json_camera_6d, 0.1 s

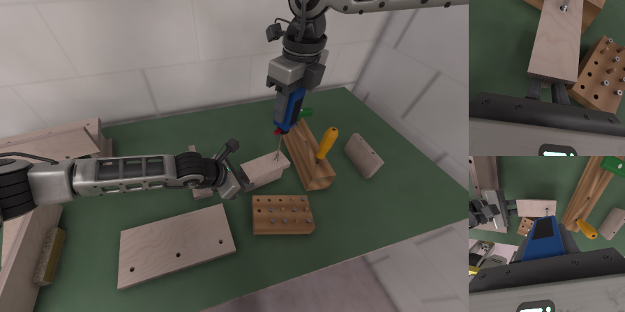R 116 -97 438, 1 65 76, 76 -50 42, 42. L 37 73 578, 64 22 74, 44 68 -58, 17. Base. Head 0 50. Camera 536, 0 -65 -76
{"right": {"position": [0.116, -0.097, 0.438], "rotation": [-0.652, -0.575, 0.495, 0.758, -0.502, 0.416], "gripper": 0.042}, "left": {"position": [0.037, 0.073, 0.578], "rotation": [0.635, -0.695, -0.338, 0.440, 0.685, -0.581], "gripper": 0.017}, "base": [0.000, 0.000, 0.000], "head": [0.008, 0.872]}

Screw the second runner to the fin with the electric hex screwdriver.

{"right": {"position": [0.117, -0.084, 0.456], "rotation": [-0.639, -0.589, 0.495, 0.769, -0.488, 0.412], "gripper": 0.032}, "left": {"position": [0.037, 0.073, 0.578], "rotation": [0.635, -0.695, -0.338, 0.440, 0.685, -0.581], "gripper": 0.000}, "base": [0.000, 0.000, 0.000], "head": [0.010, 0.872]}
